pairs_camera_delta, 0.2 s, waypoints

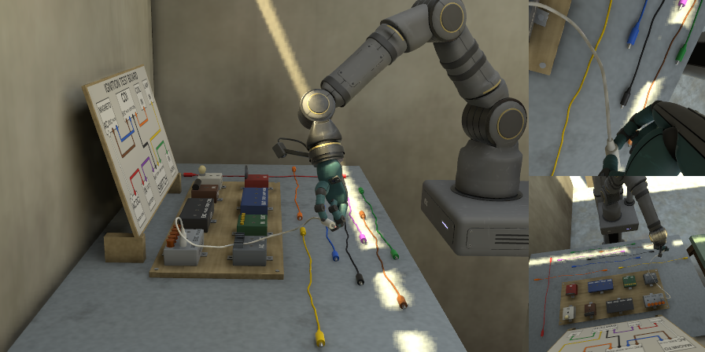R 110 85 1044, -20 73 -65, 59 62 52, 3, tips 15 27 91, 16 48 92, 6 38 53. Base. Camera 470, 1 -97 -26

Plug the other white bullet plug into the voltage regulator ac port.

position x=-11 y=-17 z=+11 rotation rx=+0.2 ry=-6.8 rz=+11.7 grip=-3 thumb thumb_x=+1 thumb_y=+15 thumb_z=-9 index index_x=+3 index_y=-14 index_z=-9 middle middle_x=+0 middle_y=+0 middle_z=+0 | base forward=+0 left=+0 turn_left=+0.0
